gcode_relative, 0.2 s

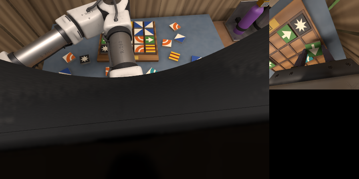R 419 327 72, 1 1 -100, 30 95 1, 49. Base. Head -6 66. Camera 229 -6 579, 40 -4 -91, -10 -99 0

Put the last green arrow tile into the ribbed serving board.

G91 G1 X-14.8 Y-0.7 Z-4.8 A0.1 B-0.1 C8.2 S39.3
